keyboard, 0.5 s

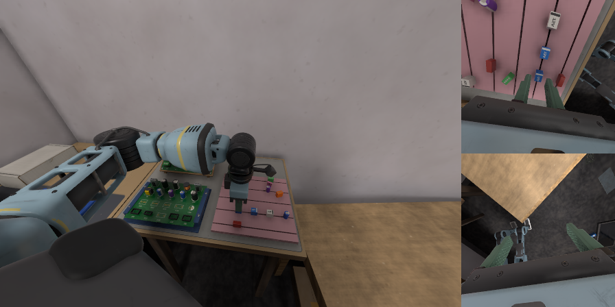R 424 254 -94, 0 100 0, 85 0 -53, 110. L 28 426 310, 0 100 0, -14 0 -99, 28. Base. Head 32 36. Camera 472, 0 59 81, 100 0 0

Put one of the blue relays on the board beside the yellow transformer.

L> a1 f23 s1 x1
